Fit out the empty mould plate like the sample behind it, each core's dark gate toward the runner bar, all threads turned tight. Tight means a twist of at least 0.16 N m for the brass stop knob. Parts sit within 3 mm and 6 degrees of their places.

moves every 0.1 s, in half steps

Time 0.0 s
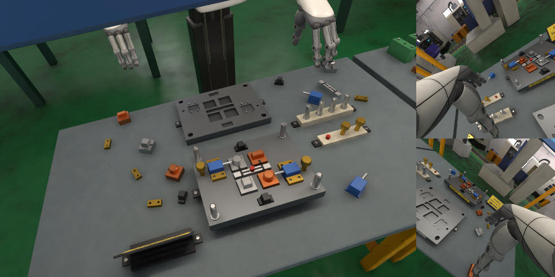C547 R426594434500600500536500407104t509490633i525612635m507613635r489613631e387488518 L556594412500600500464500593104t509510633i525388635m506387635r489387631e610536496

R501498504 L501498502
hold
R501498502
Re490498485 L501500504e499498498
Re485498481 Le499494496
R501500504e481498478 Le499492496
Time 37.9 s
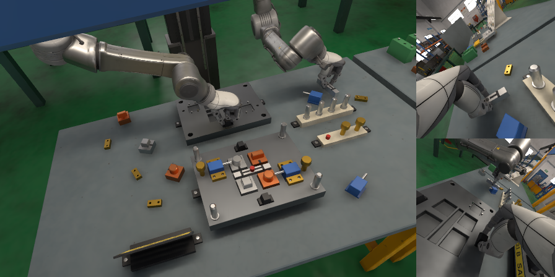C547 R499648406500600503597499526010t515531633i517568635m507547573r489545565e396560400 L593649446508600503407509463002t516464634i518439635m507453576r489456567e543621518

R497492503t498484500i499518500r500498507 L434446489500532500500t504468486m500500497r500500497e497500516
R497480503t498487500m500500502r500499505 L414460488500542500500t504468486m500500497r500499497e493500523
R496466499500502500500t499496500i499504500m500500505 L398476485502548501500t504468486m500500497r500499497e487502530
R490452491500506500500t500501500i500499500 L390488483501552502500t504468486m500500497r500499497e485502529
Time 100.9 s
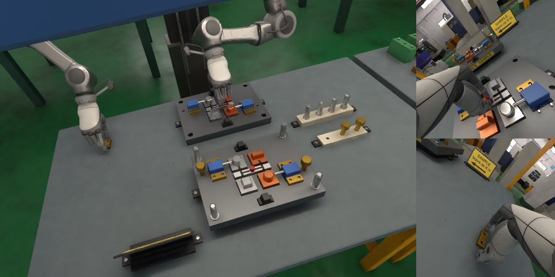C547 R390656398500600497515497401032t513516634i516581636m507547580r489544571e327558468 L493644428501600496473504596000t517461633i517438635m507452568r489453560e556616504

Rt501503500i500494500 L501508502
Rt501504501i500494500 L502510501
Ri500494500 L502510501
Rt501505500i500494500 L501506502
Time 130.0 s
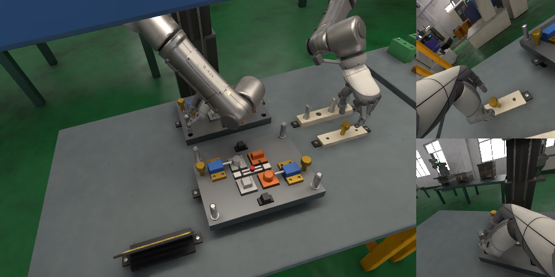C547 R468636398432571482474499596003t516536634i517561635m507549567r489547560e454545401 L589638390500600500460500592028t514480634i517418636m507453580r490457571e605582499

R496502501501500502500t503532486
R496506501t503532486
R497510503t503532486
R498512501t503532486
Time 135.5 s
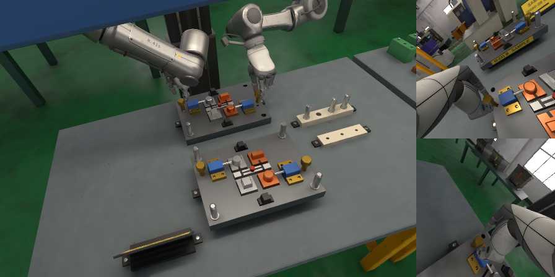C547 R458634428500600500431500573028t514520634i516582635m507547580r489543571e417532390 L527638428500600500461500592009t516468634i517434635m507451568r489453560e583604508

Lt503467486
R497502503t500502500i500497500 L498498501t503467486
R497510503t501504500i500495500 L498502499t503467486
R498520501 L496504499t503467487
R498526501501500498500t500504500i500495500 L496506501t502467487
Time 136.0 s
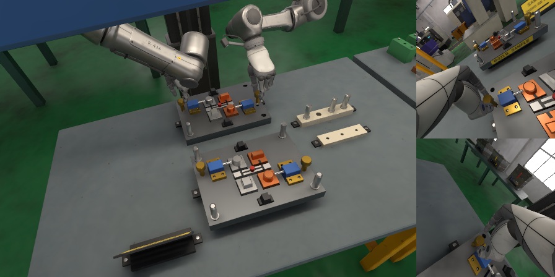C547 R458635429500600500431500573024t514523634i516578635m507547580r489543571e418534391 L527638427500600500461500592009t516468634i517434635m507451568r489453560e583604507

R498524501i500495500 L498506501t502467487
R498516501t500503500i500495500 L499506502t502467486
R499508502t500503500i500495500 L499504502t502467486
Rt500503500i500495500 L499502502t502467486
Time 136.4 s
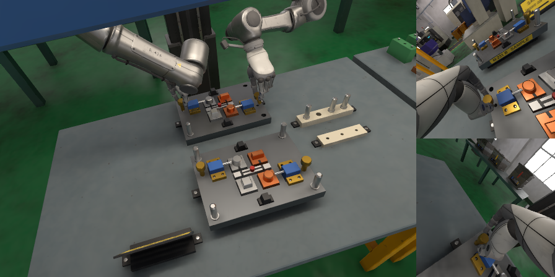C547 R458640429500600501431500573017t515526634i516572635m507547580r489543571e418537391 L527640427500600500461500592009t516468634i517434635m507451568r489453560e582605508

Rt500503500i500495500 Lt502467486
Rt500503500i500495500 Lt502467487
Rt500503500i500495500 Lt502467487
Rt500503501i500499500 Lt502467487
Rt500503500i501495499 Lt502467487
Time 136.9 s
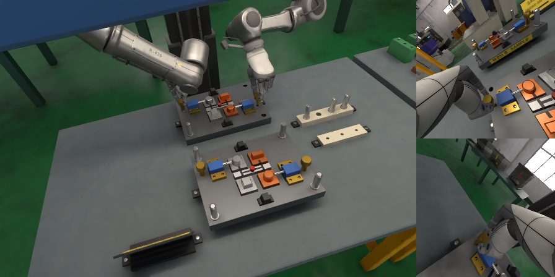C547 R458640429500600501431500573012t515530635i516568636m507547580r489543571e418537391 L527640427500600500461500592009t516468634i517434635m507451568r489453560e582605508

Rt501516496i503482494m500500498r500501498 L499496502t502467487
Rt503527490i506471488m500500496r500500497 L499492502t502467486
Rt503532487i506466484r500500497 L501490502498500506500t502467486
Rt504533487i507465484m500500497r500500497 L501490502494500513500t502467486
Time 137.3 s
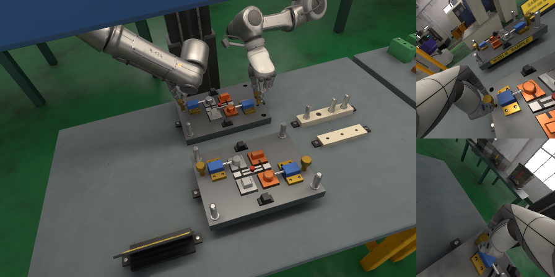C547 R458640429500600501431500573009t516532634i517566636m507547576r489543568e418537391 L527639427497600499461500592009t516468634i517434635m507451568r489453560e583605509

Rt503532487m500500497r500500497 L503492505491500518500t502467487
Rt503532487m500500497r500500497 L505494506489500522500t502467487e527486537
Rt504533486m500500497r500500497 L503498505491500518500t502467487
Rt504533486m500500497r500501497 L501498502495500509500t502467487
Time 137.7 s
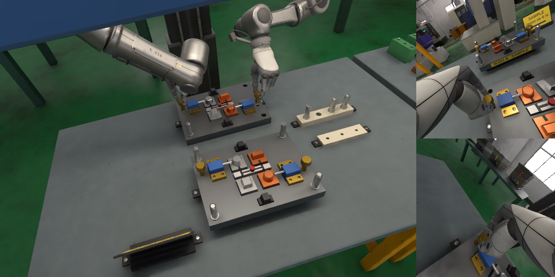C547 R458640429500600501431500573009t516532634i517566636m507547573r489544565e418537391 L527638428484598493461500592009t516468634i517434635m507451568r489453560e587602516

Rt504533486i507466483m500500497r500501497 Lt502467487
Rt503532487m500500497r500501497 Lt502467486
Rt503532487m500500497r500501498 Lt502467486
Rt503532487m500501497r500501498 L499500502t502467487
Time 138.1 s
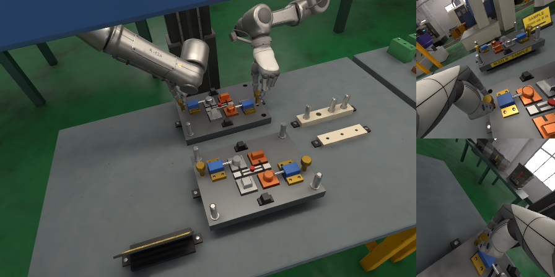C547 R458640429500600501431500573009t515532634i517565636m507547569r489545561e418537391 L527638427484598493461500592009t516468634i517434635m507451568r489453560e587602517

Rt504532487r500502499 L500504500t502467487
Rt503532487 L502506501t502467487
Rt503532487 L499506502t502467487
Rt503532487 L499504502t502467487
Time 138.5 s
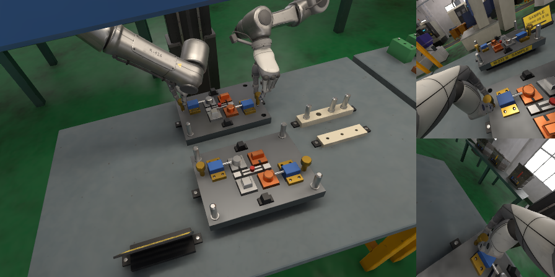C547 R458640429500600501431500573009t515532634i517566636m507548568r489547560e418537391 L527640427484598493461500592009t516468634i517434635m507451568r489453560e587602517

Rt503532487 L499504502t502467487
Rt503532487 L499502502t502467487
Rt503533487 Lt502467486
Rt503533487 Lt502467487
Rt503533487 Lt502467487
Rt503532487 Lt501467487
R499500502500520500500t502527490i505472487 L498500501500520500500t501471489i506529487
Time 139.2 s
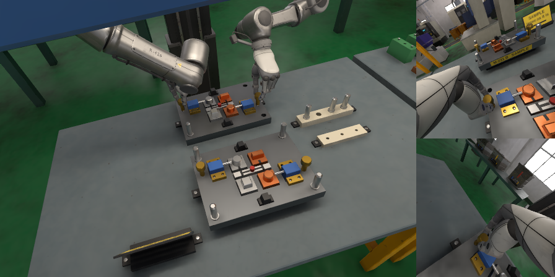C547 R458640429500600501431500573009t515532634i517565636m507548568r489547560e418537391 L527640427484598493461500592009t516468634i517434635m507451568r489453560e587602518

R499500502500560500500t501521493i504477491 L498500499499560502500t500475491i505526489e576434482
R498500499500590500500t501517495i503481493 L497500497499592502500t499477492i504524490
R498500499500602500500t501516496i501483494 L496502499502604501500t499478493i504523491
R498500499498604499500t501515496i503483494 L494502498501604502500t499479494i504522492e584366412
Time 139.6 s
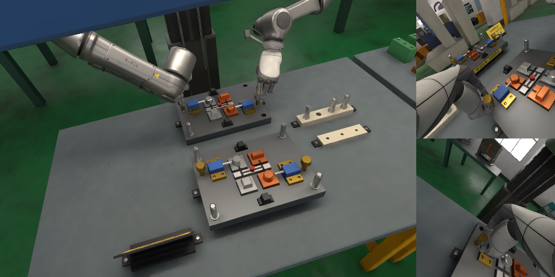C547 R458640429499600501483499599010t515531634i517565636m507548568r489547560e401540393 L527640427483598503519500598009t515468634i517434635m507451568r489453560e606584510

R496500499498602499500t501515496 L494500500501600502500t499478493i504523491
R496500501501596498500t501516495i503482494 L495500503501594502500t499477492i504523491
R496500501501584498500t501518495i502480493 L495500503501582502500t499476492
R494500500499574498500t502519494i503479492 L495500503503574503500t500474491i505526489
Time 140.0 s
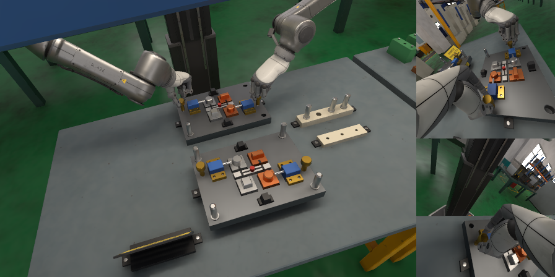C547 R459640429499600501551500586010t515531634i517566636m507548568r489547560e381540398 L526641427488598514578500563010t515469634i517434635m507451568r489453560e615555485

R496500501499568498500t502519494 L497500503502568501500t500473491i505527489
R495500503501566498500t502519494 L499502502501562498500t500473490e455416389
R493500502500564500500t502519494 L498500501502560499500t500473491e463488439
R495500503500562500500t502519494 L497500503502562499500t500474491e472530469
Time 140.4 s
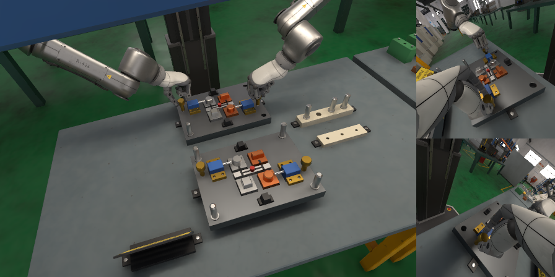C547 R458640428500600500583500556009t516532634i518567636m507548568r489547560e374536401 L527641427495598517597500526009t516468634i517434636m507451568r489453560e608538464

R500500506500564500500t501518494i503476491e565428463 L496500505502568501500t500475492i505527489
R500498508500570500500t502518494e592430456 L496500505502574501500t499476492i504526490
R498498506500576500500t502522493i503476491e552474478 L496500505502578499500t499477492i504525490
R497498503500588500500t502524492i504477491e490534507 L496500505501588498500t499478493i504524491
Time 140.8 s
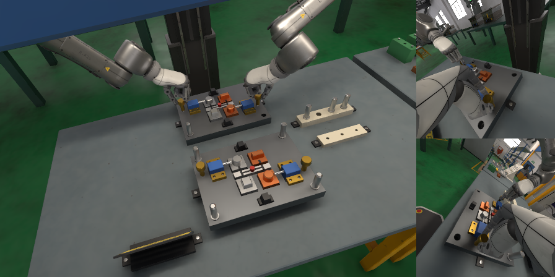C547 R459640428501600501600499502010t515531634i517565636m507548568r489547560e386525395 L526640427505598518594501467009t516468634i516434636m507451568r489453560e600543455

R494500505498598501500t502524492i504476491e443586531 L494500507501598498500t499479493i505523491
R494500505498602501500t503524492i504478491e422626554 L496500507501602498500t498480493i504523491
R494500507499604502500t502523493e432648568 L498500506502604499500t499480494i504522492
R494500507499604502500t502521494i504478492 L500500506502606499500t499479494i502521492
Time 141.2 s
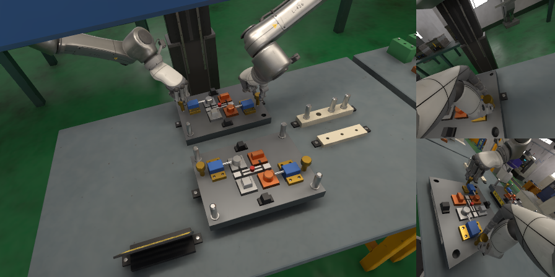C547 R459640428501600501574500433010t515531634i517566636m507548568r489547560e373549405 L526640428516598510547501412010t515469634i517434636m507451568r489453560e585544442

R496500507499606502500t502520494i504478492 L500500506501606498500t499476492i504524490
R498502506498606501500t502518495i504478492e547624541 L502500507499604498500t499476492e435496460
R498502508498600501500t502516495i503480493 L502500507499600498500t499477493
R500500508499584504500t501515495i502481493e551592538 L501500504501584498500t499477493e453488474
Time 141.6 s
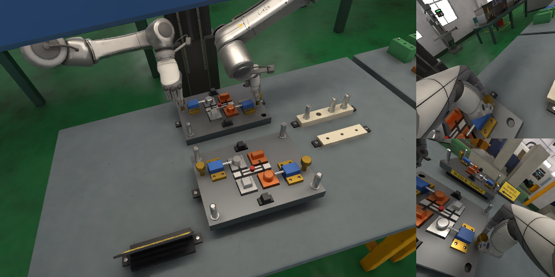C547 R458640428501600501515501401010t515532634i518566636m507548568r489547560e379575415 L527641428519598497480501402010t515469634i517435635m507451567r489453560e572543433

R502502509501568502500t502515496i502482494e572528488 L501500502500566500500t499477493e459478476
R502502507499560502500t501514496e612450424 L501500502500560500500t499477493i504523491
R498500506499542504500t501516495i503479492e601434425 L501500502500544500500t499476492
R499500504501520504500t502517495i503478492 Lt499477492
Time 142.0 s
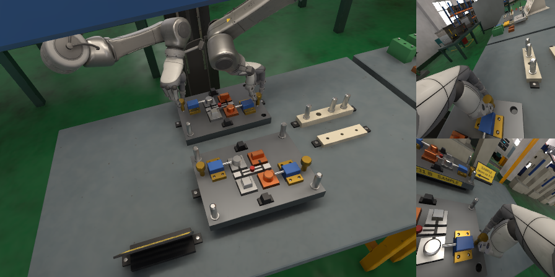C547 R458640428501600499464500407010t516532634i517567636m507548568r489547560e397572406 L527641428515598489433502426010t515469634i517434636m507451567r489453560e565539430

R500500506501506502500t502518495 Lt499478493
Rt502520494i504477492 Lt499478493
R498500506t502520493i504477491 Lt499478493
Rt502520494 Lt499478493i504523491
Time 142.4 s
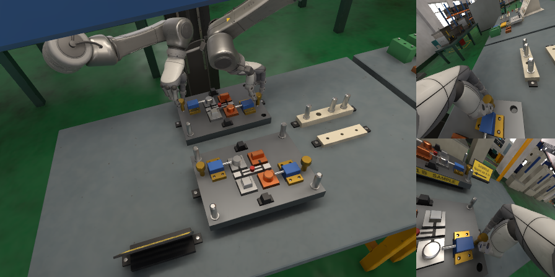C547 R458640428500600500461500408009t516532634i517566636m507548568r489547560e398572405 L527641428515598488432501427010t515469634i517434636m507451567r489453560e565539430

Rt502519494 Lt498478493
Rt502519494 Lt498478493
Rt502519494 Lt498478493
Rt502519494i504478492 Lt498478493
Rt502519494 Lt498478493
Rt502519494 Lt498478493
Rt502518494i503479492 Lt498479494i504521492
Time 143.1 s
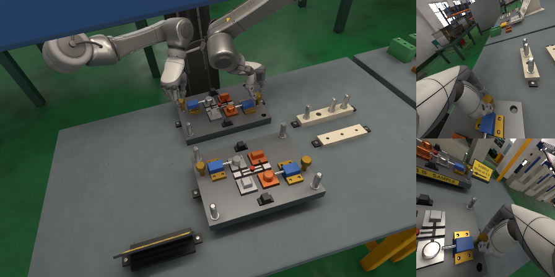C547 R458640428500600500461500408009t516532634i517566636m507548568r489547560e398571405 L527641428515598488432501426010t515469634i517434636m507451567r489453560e565539430

Rt501509498i501490497 Lt499490498i502511497
R500498506t500499500i499500500 Lt500501500i499500500
Ri500501500 L499498502i499500500
R499498504t500499500e502490494 Li500499500
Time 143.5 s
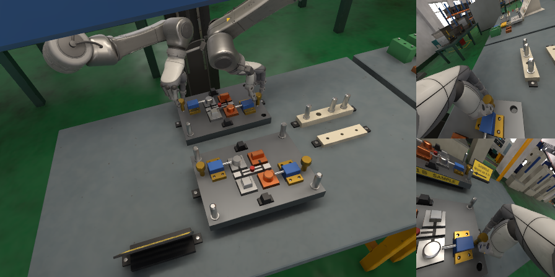C547 R458640428500600500461500408012t515531634i517569636m507548568r489547560e398572405 L527640428515598488432501426012t515470634i516433636m507451567r489453560e565539430

R499492504t500499500i500500499e507484490 L500492500505500506500t500501500
R501484504t500498500e511478484 L502484501511500512500t500501500i500499500
R501476502t499495500i500505500m500500501r500499501e516468480 L504480499514500517500t499505500i499495499m500500501r500501501
R501470502t499492500i500510499m500499505r500498505e520458475 L504478499515500519500t499507500i499489499m500501505r500502505
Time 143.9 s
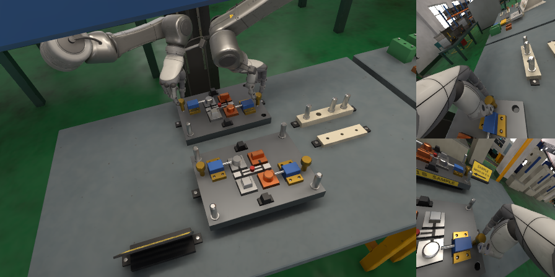C547 R458638429500600500461500408013t515530634i517570636m507548568r489547560e401567403 L527638428509599494432502427014t515471634i517431636m507451568r489453560e569537431

R501474502t499492500i500510500m499499506r500499506e516466480 L502482501512500516500t499507500m500503506r500503507
Rt499496500i499505500m499500506r500499506 Lt499503500i500494500m500501505r500503507
Rt500499500m499500507r500499506 Lm500500507r500501506
Rt500501500m500500506 L499498502m500500507
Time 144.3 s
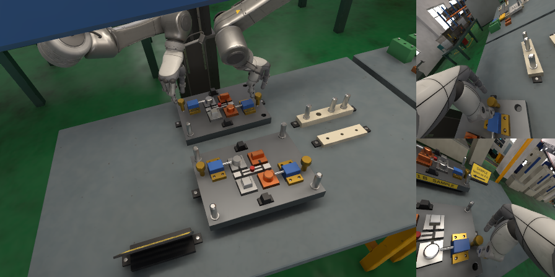C547 R458634429500600500461500408026t514522634i516579636m506547575r489545568e403563400 L527636428500600501432500427025t514478634i516421635m507453575r489457568e573535432

Rm500499504r500499503 Li500501500
Rm500500502 Lr500500501
Lr500500501
R504498501 L504500501
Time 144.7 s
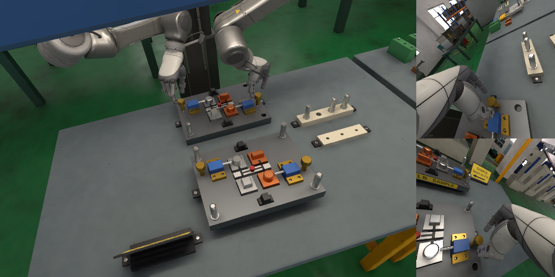C547 R458634429500600500461500408024t514523634i516579636m507547579r489544571e403563400 L527636428500600500432500427024t514478634i516421635m507453580r489457571e573535432

Rm500500501
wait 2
Li500499500
Lt499504501i501494502m499500506
Lt498514502i502486502m498495525
Lt496524500i505477501m497470547
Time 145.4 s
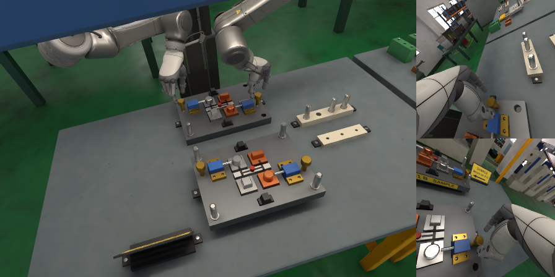C547 R458634428500600500461500408024t514523634i516579636m507547580r489544571e403563400 L527636428500600500432500427032t513482636i517414637m506454588r489457571e573535432

Lt496525498i505475498m500447546
Lt497520497i506482498m501440529
Li505490498m502461509
Lm501481501
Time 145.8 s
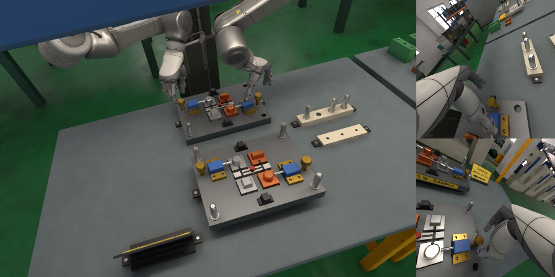C547 R458634428500600500461500408024t514523634i516579636m507547580r489544571e403563400 L527636428500600500432500427102t509509633i524389635m506393636r489457571e573535432

hold
hold
Rt499496501i501505501m500500506
Rt497486502i500517502m499503523
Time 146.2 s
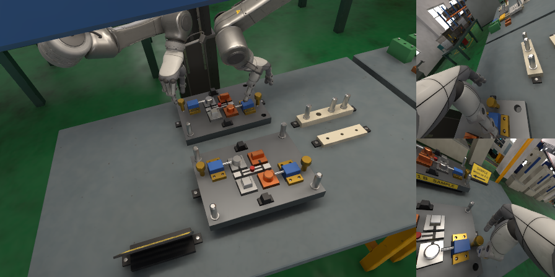C547 R458634428500600500461500408028t514521635i516582637m507546583r489544571e403563400 L527636428500600500432500427104t509510633i526388635m506387635r489457571e573535432

Rt496475501i507527500m498526546
Rt496476499i507525498m499559547
Rt497481497i506516497m499555530
Ri504508498m502537508
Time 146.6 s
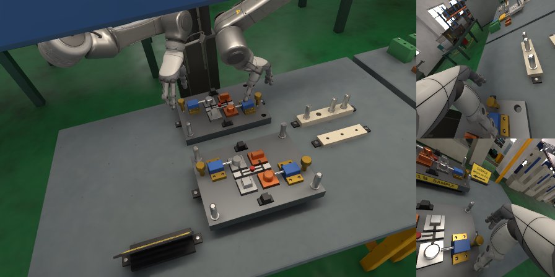C547 R458634428500600500461500408091t509495635i523610636m505595635r489544571e403563400 L527636428500600500432500427104t509510633i526388635m506387635r489457571e573535432

Rm502518500
Ri502501500
hold
R499498502500480500500t501504501i500495501m500492501 L501498502500480500500t501495501i500503501m500503500
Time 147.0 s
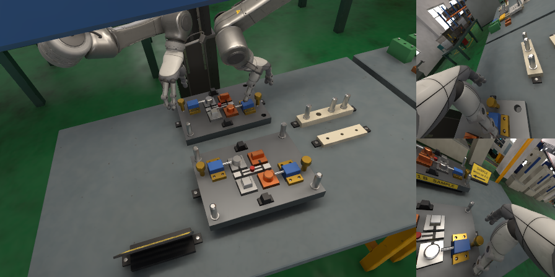C547 R458634428500600500463500407104t509490633i526612635m507612635r489544571e403563400 L527636428500600500433500425104t509510633i526388635m506387635r489457571e573535432

R499500502500438500500t501508501i500492501m500488501e467466491 L501498502500440500500t501491501i500506501m500507500
R501500502501406498500t502510500i500490500m500487500e420468504 L499500502500410500500t502489500i500509500m500510500
R501498504501394498500t502510500i500490500m500490500e400452506 L498500501500400500500t502489500i500510500m500511500
R497496503501392498500t501509500i500490500m500490500 L498498501500398500500t502490500i500509499m500511500
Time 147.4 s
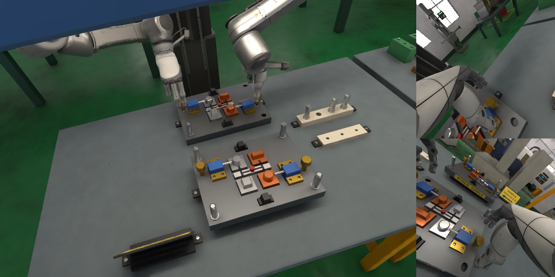C547 R458634429500600500530501405080t511502634i525600636m507597635r489544571e391556400 L527636428501600500493500400082t511497634i525399636m506399635r489457571e581537437

R499496502501390498500t502509500i500490500m500489500e442386485 L499498502500398500500t502490500i500509500m500511500e561506547
R501498502501392498500t502510500i500490500m500489500e461378484 L503500503500398500500t502490500i500510500m500511500
R501498502501392498500t502510500i500490500m500489500e474386490 L504498501499398502500t502489500i500511500m500511500
R501498502502392499500t502510500i500490500m500489500 L502498501498398501500t502489500i500511500m500511500
